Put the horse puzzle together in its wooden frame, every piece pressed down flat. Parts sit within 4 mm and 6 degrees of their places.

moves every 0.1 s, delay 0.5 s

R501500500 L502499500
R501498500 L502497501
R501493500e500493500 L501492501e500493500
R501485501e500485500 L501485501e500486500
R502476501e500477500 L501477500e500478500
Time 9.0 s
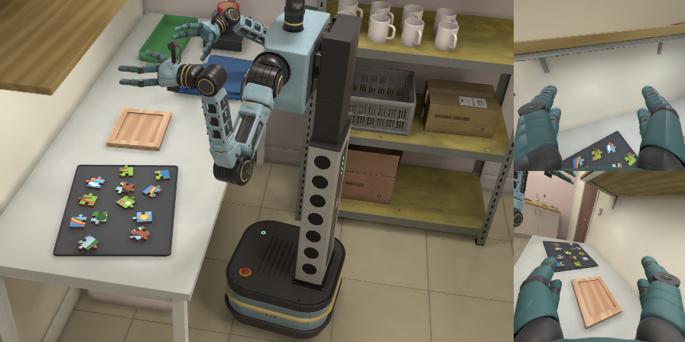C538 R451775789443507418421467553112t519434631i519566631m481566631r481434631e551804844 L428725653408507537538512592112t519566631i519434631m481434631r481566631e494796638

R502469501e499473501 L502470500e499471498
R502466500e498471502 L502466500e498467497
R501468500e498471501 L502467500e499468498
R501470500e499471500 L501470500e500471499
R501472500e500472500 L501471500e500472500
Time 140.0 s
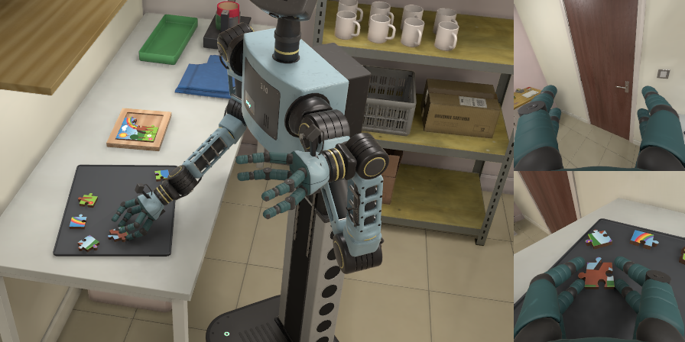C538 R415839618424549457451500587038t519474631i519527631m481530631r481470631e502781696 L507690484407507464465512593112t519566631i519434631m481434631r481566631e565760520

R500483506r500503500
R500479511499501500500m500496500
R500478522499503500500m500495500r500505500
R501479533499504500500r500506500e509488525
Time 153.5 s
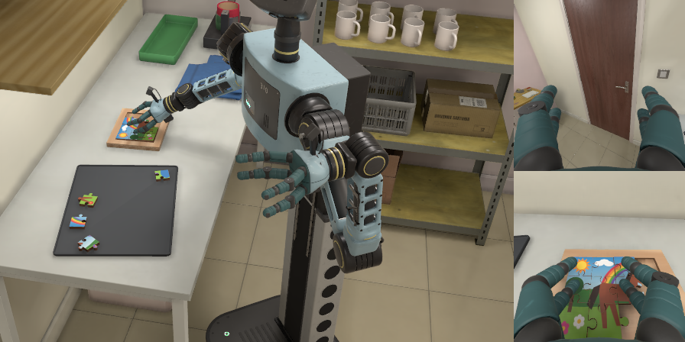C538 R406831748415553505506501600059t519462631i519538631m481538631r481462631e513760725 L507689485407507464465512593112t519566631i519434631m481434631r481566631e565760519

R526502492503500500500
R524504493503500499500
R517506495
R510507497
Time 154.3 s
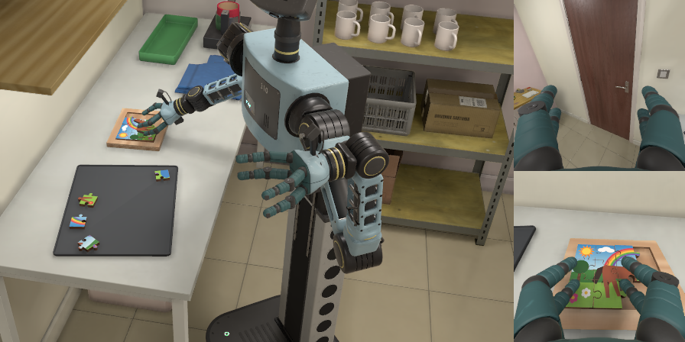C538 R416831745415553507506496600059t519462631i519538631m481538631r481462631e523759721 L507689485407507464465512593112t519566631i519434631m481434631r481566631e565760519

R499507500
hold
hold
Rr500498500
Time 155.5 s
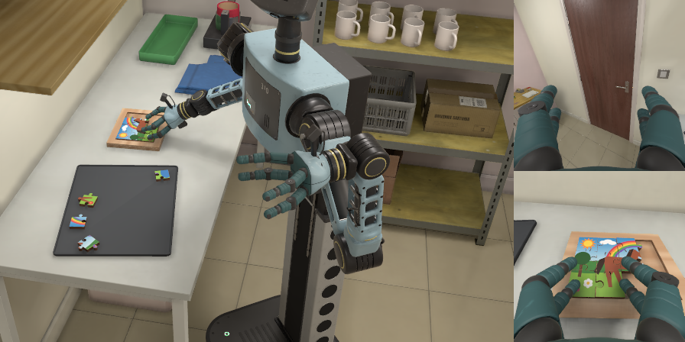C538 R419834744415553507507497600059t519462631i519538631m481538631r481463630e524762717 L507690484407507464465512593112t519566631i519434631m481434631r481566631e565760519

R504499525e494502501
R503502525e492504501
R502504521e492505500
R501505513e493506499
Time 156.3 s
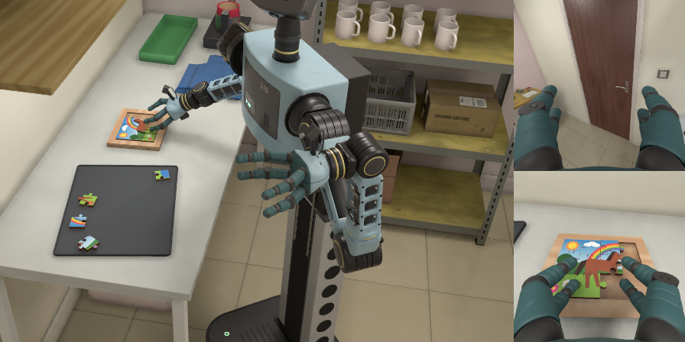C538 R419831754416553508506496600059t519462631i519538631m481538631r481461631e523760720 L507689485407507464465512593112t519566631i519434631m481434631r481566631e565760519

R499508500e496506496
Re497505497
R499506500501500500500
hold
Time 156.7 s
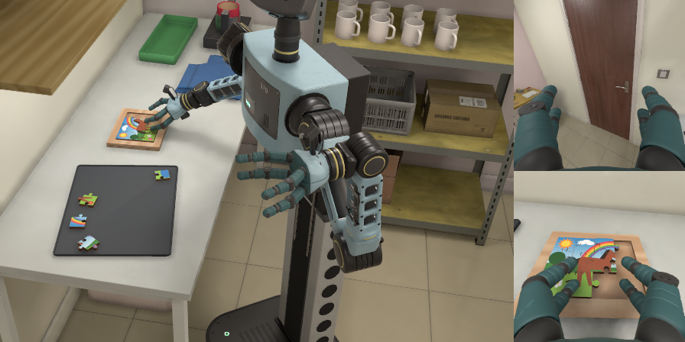C538 R420833757416553508506495600059t519462631i519538631m481538631r481462631e521762719 L507689485407507464465512593112t519566631i519434631m481434631r481566631e565760519

hold
hold
R500500501
R498495502
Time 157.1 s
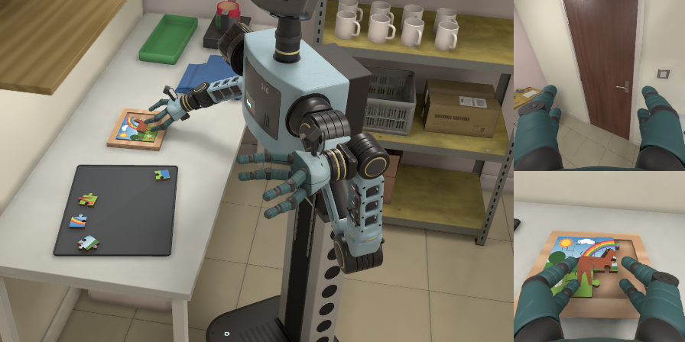C538 R420834756415553508506496600059t519462631i519538631m481538631r481462631e520763718 L507690484407507464465512593112t519566631i519434631m481434631r481566631e565760519

R490493507r500498501
R480492511
R473494514r500500501
R470497515r500501500
R470499516
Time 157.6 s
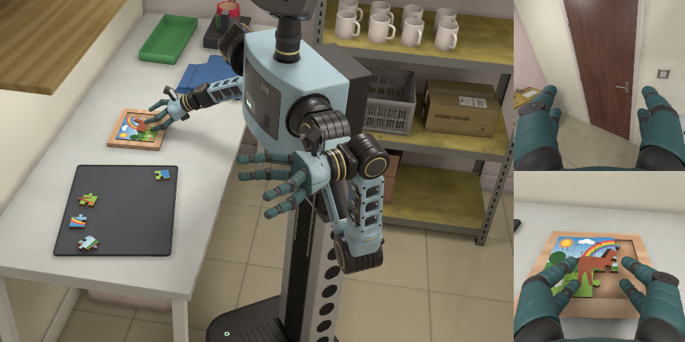C538 R420834756415552507506496600059t519462631i519538631m481538631r481463631e520764718 L507690484407507464465512593112t519566631i519434631m481434631r481566631e565760519

R469500517e466500512
R470500517
R469499517
R470500517
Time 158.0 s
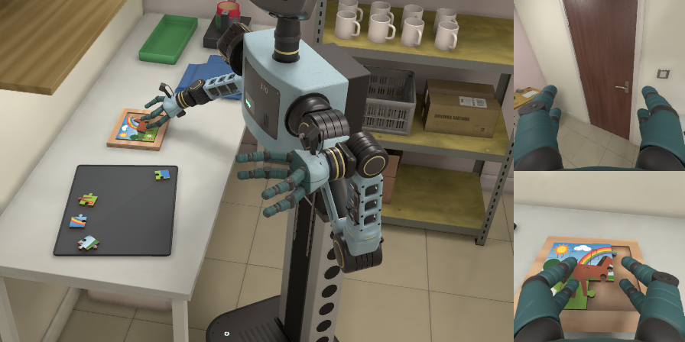C538 R415832759415553508506495600059t519462631i519538631m481538631r481461632e517762721 L507689485407507464465512593112t519566631i519434631m481434631r481566631e565760519

R471503516
R479508511
R488512506
R496510502
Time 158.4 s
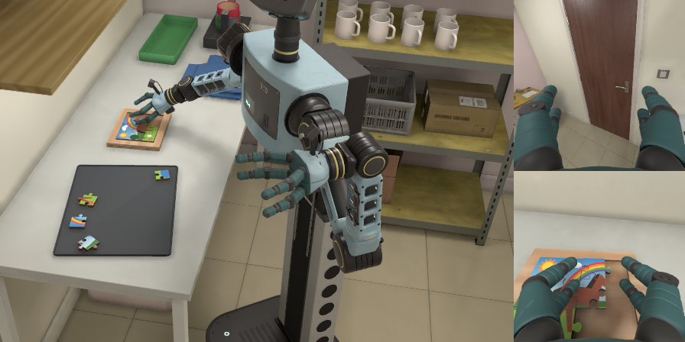C538 R405832764415552508506495600059t519462631i519538631m481538631r481462631e506763724 L507689485407507464465512593112t519566631i519434631m481434631r481566631e565760519

hold
hold
Rr500499500
Rr500498500
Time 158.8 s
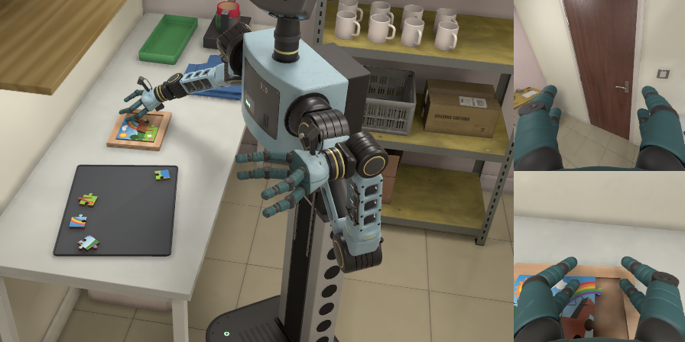C538 R395833769415552508506495600059t519462631i519538631m481538631r481462631e493764725 L507689485407507464465512593112t519566631i519434631m481434631r481566631e565760519

hold
R501502501499500499500
R501496501497500499500
R501490499496500500500r500498501
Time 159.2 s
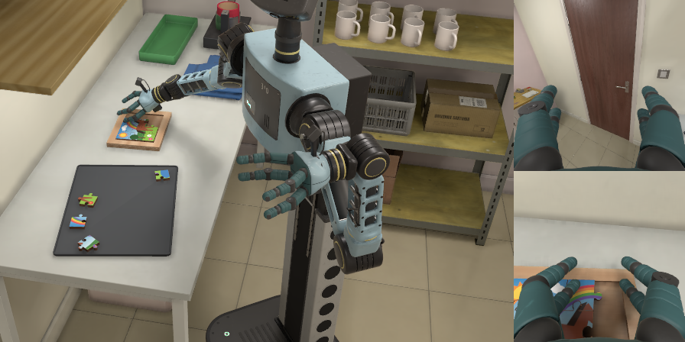C538 R394834769415552508506496600059t519462631i519538631m481538631r481463631e490765723 L507690484407507464465512593112t519566631i519434631m481434631r481566631e565760519

R500485495497500500500
R499484485
R498485474499499500500r500501500
R496488460500499500500
R494490446500498499500
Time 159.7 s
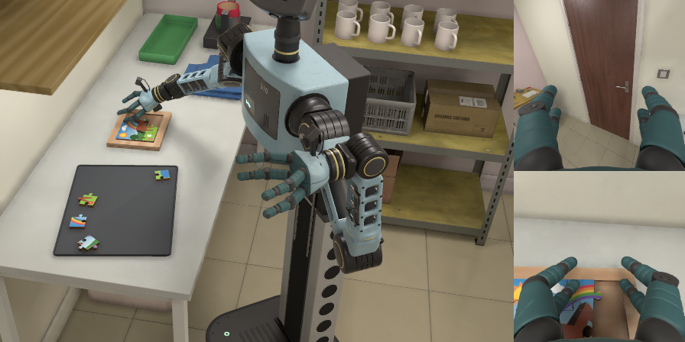C538 R394834769415553507507498600059t519462631i519538631m481538631r481462631e490765724 L507690485407507464465512593112t519566631i519434631m481434631r481566631e565760519

R493492437
R493494431499498499500
R493497429499498500500e491472518
R493498428499498499500e482477515
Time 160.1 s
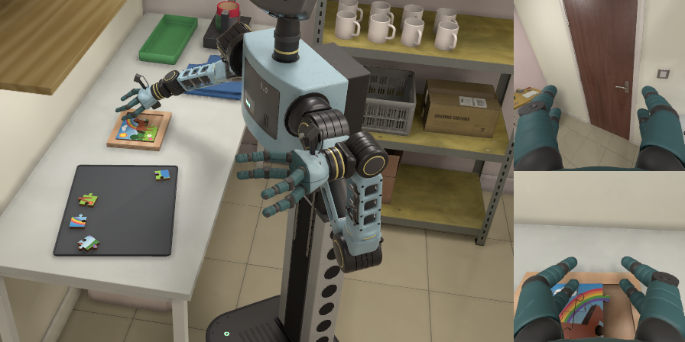C538 R393829764415553505507500600059t519462631i519538631m481538631r481461631e495761727 L507689485407507464465512593112t519566631i519434631m481434631r481566631e565760519

R493500429499498499500e477483510
R494500430
R494501430499498499500
R494500431500498499500
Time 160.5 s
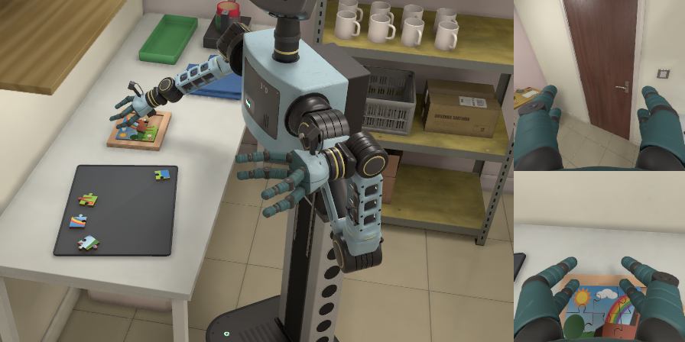C538 R392826745416554505505500600059t519462631i519538631m481538631r481462631e500754733 L507689485407507464465512593112t519566631i519434631m481434631r481566631e565760519

R493499431500498498500
R493499431500498498500
R493499431
R493499431499498499500
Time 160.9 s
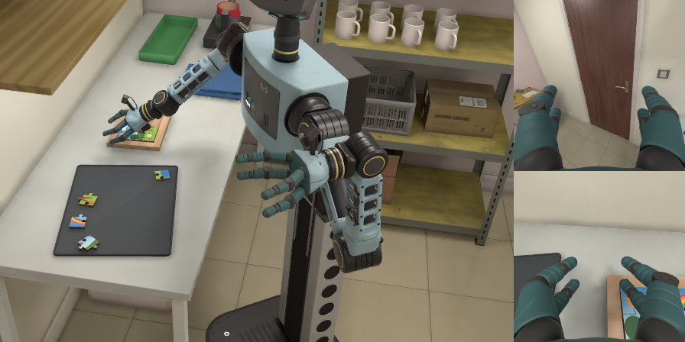C538 R390826721416555503504500600059t519462631i519538631m481538631r481462631e493747736 L506689485407507464465512593112t519566631i519434631m481434631r481566631e565760520

R493499430499498499500
R493499430499497499500
R493499430
R492499430499498499500
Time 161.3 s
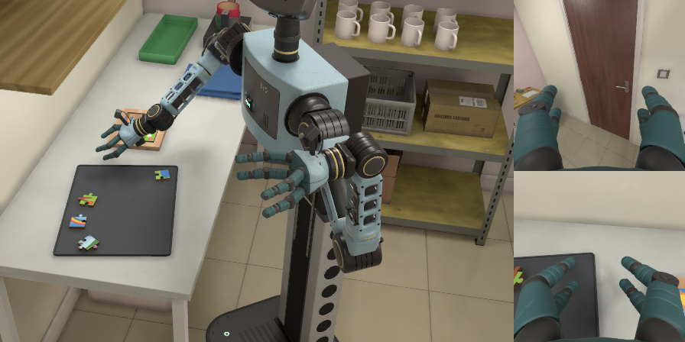C538 R388826699417556502503500600059t519462631i519538631m481538631r481462631e484749735 L506690485407507464465512593112t519566631i519434631m481434631r481566631e565760520

R492500430500498498500
R493501430
R493503430500498499500
R493506430499498499500
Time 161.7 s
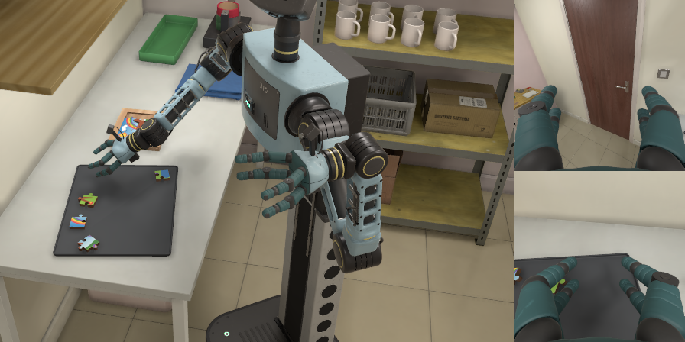C538 R387826676418557501501500600059t519462631i519538631m481538631r481462631e479759727 L506690485407507464465512593112t519566631i519434631m481434631r481566631e565760520

R494508435499498499500
R495509444499498499500
R497509457
R498509470
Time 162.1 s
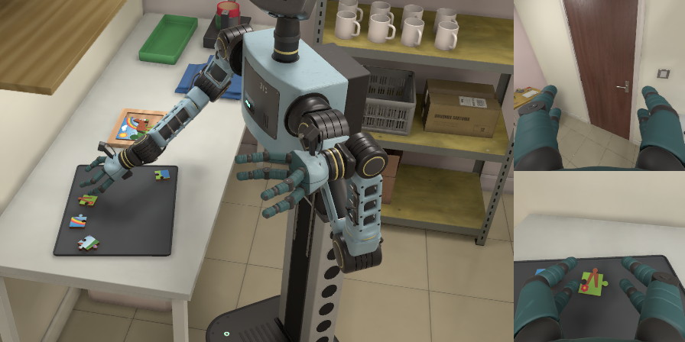C538 R385827653419558500499500600059t519462631i519538631m481538631r481462631e475770713 L506690485407507464465512593112t519566631i519434631m481434631r481566631e565760520

R499508482
hold
hold
hold
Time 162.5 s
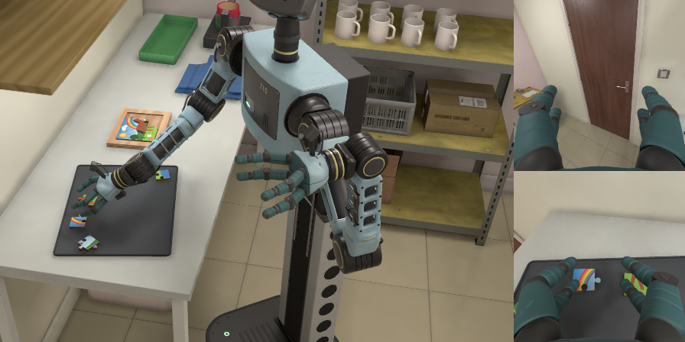C538 R383829632419559498498500600059t519462631i519538631m481538631r481462631e472778695 L506690484407507464465512593112t519566631i519434631m481434631r481566631e565760520

hold
hold
hold
R501500502
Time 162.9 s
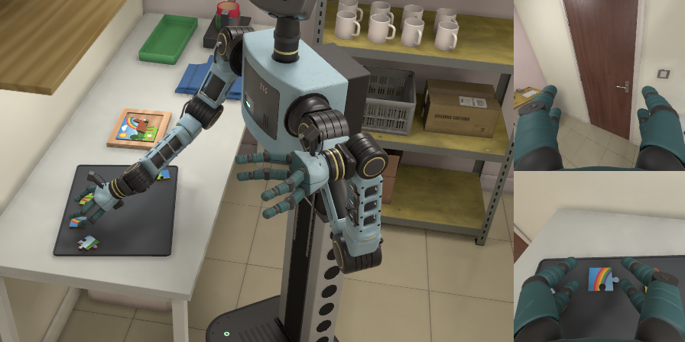C538 R383832626419559498497500600059t519462631i519538631m481538631r481462631e470779688 L507690484407507464465512593112t519566631i519434631m481434631r481566631e565760520

R501500503
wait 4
R499506502t500502500i500497500m500497500r500503500
R499512502t500506499i500490499m500490499r500509499
R499516502501499500500t500502500i500497500m500497500r500503500
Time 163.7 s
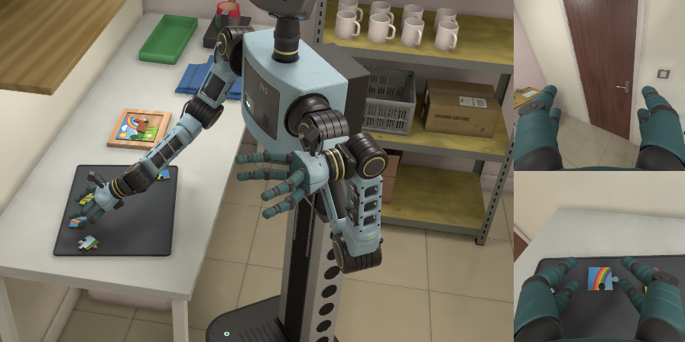C538 R383832626419559497497501600059t519462631i519538631m481538631r481462631e470779688 L507690484407507464465512593112t519566631i519434631m481434631r481566631e565760520

R500515501t500508499i500489499m500489498r500511498
R501512501t500499500i500503500m500502500r500499500
R501509500r500498500
Rt500497501i500505501
hold
